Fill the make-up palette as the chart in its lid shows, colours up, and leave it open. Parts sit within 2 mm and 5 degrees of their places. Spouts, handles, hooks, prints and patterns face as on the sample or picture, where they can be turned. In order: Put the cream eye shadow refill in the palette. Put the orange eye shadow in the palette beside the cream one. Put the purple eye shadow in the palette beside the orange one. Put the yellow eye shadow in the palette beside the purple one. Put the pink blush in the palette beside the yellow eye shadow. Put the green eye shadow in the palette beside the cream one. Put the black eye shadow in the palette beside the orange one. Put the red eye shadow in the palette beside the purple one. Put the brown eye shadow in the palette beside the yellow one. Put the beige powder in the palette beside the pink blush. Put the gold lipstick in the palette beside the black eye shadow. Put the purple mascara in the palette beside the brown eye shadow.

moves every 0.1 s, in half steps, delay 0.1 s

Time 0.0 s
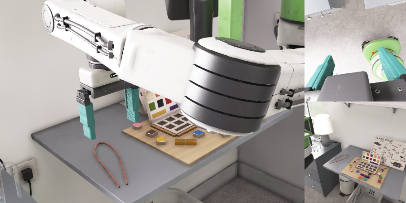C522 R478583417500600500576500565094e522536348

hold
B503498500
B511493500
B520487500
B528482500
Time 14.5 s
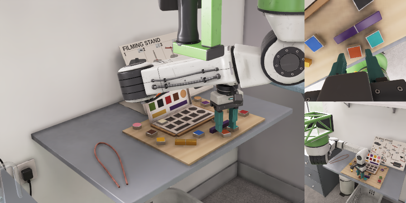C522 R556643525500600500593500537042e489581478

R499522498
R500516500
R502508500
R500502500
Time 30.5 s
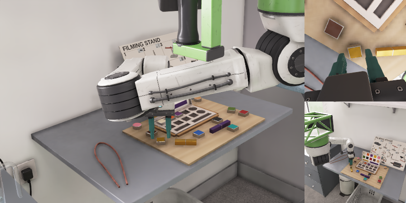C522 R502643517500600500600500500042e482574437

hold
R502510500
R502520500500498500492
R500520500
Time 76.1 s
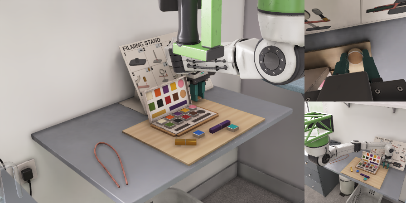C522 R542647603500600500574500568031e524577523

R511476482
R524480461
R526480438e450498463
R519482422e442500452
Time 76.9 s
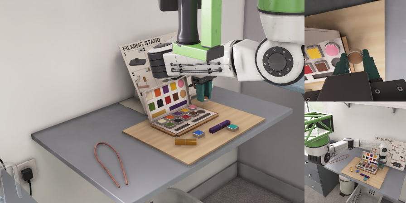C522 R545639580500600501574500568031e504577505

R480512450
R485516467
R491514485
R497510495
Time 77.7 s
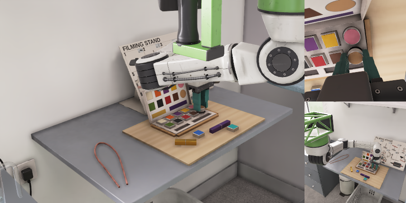C522 R541643570500600500573500568031e500580499

R502504500
R502508500
R500512500
R500512500
R500508500
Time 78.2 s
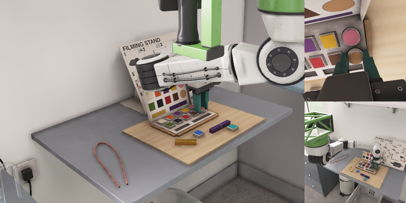C522 R541645570500600500573500568031e500582499

hold
R500500500
hold
R500500500500500500510
R500500500500500500503
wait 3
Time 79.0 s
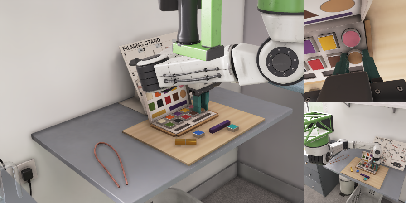C522 R541646570500600500573500568031e501582499

hold
hold
R500488498
R500476498500502500500e494480500
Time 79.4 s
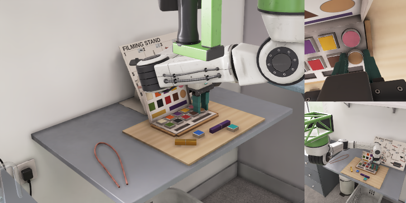C522 R541645570500600500574500568034e500582499

R498476493500510500500
R495482486500522500500
R493486478500532500500
R491488471500538500493
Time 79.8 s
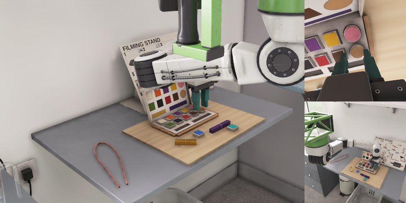C522 R540641568500600500581500559034e499579498

R488492466500540500500
R490494465500540500500
R490494465500540500500e482488473
R488496466500538500500
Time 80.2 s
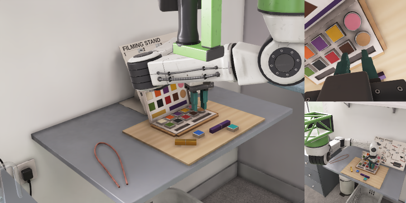C522 R538640561500600500594500533027e495578492

R488496466500538500500
R490496467500540500500
R490496467500540500500
R488498466498540500500
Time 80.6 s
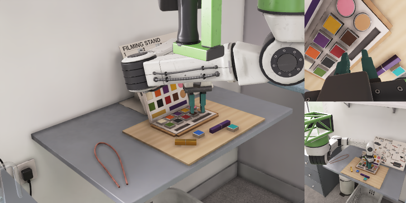C522 R535639553500600501600500501027e490576484

R488498464498540500500e485490469
R488498464500538500500e485484469
R490498465500538502500
R490498467500540502500
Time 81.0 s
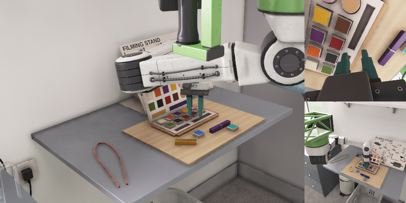C522 R533639546500600500596500472027e487573477

R490498467500540500500
R488498466500538500500
R488498466500538500500
R488500466500540500500
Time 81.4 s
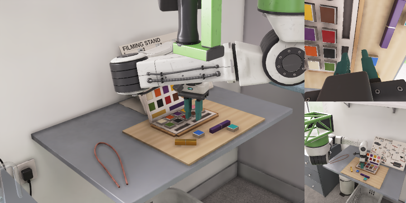C522 R530638538500600501584501445027e485572470

R488500466500540500500
R490500465498540500500
R490500465498540500500e491484469
R490500467500540500500
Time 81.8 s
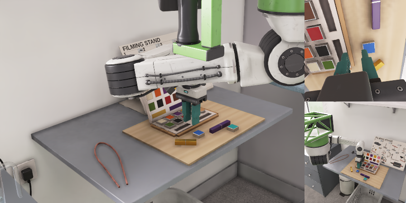C522 R528639531500600500563500423027e483570463

R488500466500538500500
R488502466500538500500
R490502467500540500500
R490502465500540500500e498504460
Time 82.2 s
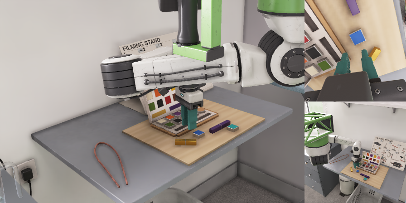C522 R525639524500600500538500408027e481568455

R490504465500540500500e501524455
R490506467500538500500
R489506470500538500500
R490506473500538500500
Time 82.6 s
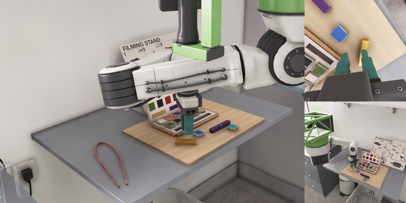C522 R524640517500600501514501401027e481571448

R493506480500536500500
R497508487500530500500
R500508494
R499508498500504502500
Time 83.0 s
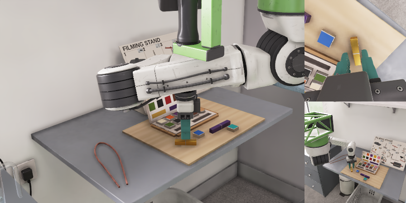C522 R522642514500600501490501401027e481570443

hold
R500502500500500500500
hold
hold
R502510500
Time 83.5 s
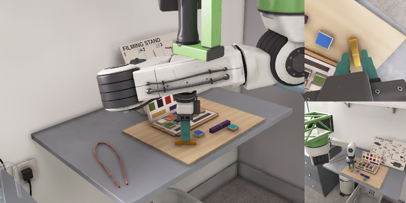C522 R522643513500600501489500401027e481571443

R502520500498502500492
R500520500
R500516500
hold
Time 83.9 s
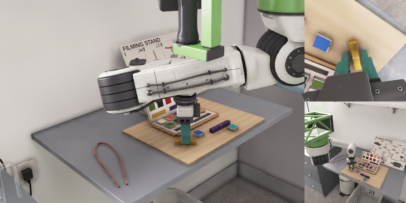C522 R522646514500600500488500401027e482573443

hold
hold
R500500500502500500491
hold
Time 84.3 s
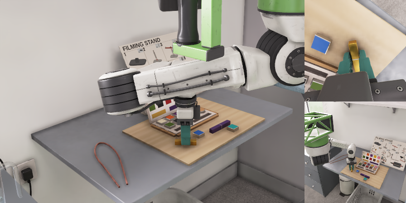C522 R522647514500600500489500401019e482573443

R500500500500500500500
hold
hold
hold
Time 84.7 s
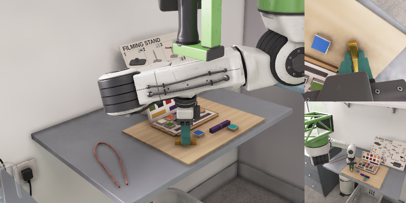C522 R522647514500600500488500401015e482573443

R500488500
R500476500500498500500
R500472506500490500500
R500476516500480500500
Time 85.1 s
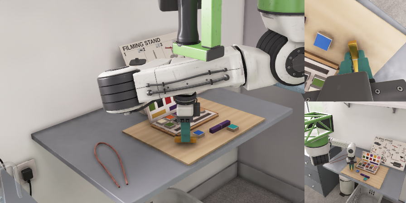C522 R522643514500600500492500400015e482571443

R499480529500470500500
R499484539500466500500e499494537
R499490543500464500500
R499492545500464500500
